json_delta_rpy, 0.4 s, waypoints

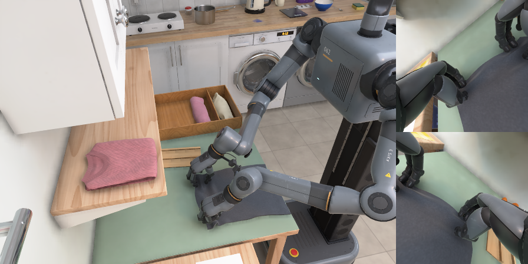R 602 22 838, 3 3 -100, 100 -1 3, 26, tips 17 27 123, 26 69 125, 6 69 124, -13 40 66. L 596 184 837, 2 -3 -100, -100 0 -2, 12, tips 18 -36 121, 25 -65 124, 6 -65 123, -13 -41 58. Base. Camera 714 732 1699, -12 -76 -64, -98 19 -5

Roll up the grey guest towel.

{"right": {"position": {"x": -1.2, "y": -0.8, "z": -3.0}, "rotation": {"roll": 0.0, "pitch": 0.6, "yaw": -0.1}, "grip": 0.10, "thumb": {"thumb_x": 1.1, "thumb_y": 13.0, "thumb_z": -3.3}, "index": {"index_x": -0.5, "index_y": -6.5, "index_z": -1.6}, "middle": {"middle_x": 0.0, "middle_y": -5.6, "middle_z": -1.5}, "ring": {"ring_x": 0.0, "ring_y": -0.1, "ring_z": -2.7}}, "left": {"position": {"x": -0.4, "y": 0.3, "z": -3.0}, "rotation": {"roll": 0.0, "pitch": 0.3, "yaw": 0.0}, "grip": 0.23, "thumb": {"thumb_x": -1.0, "thumb_y": 9.0, "thumb_z": 2.5}, "index": {"index_x": 0.0, "index_y": -1.4, "index_z": 0.7}, "middle": {"middle_x": 0.0, "middle_y": -2.4, "middle_z": 1.5}, "ring": {"ring_x": -0.1, "ring_y": 0.8, "ring_z": 5.8}}}
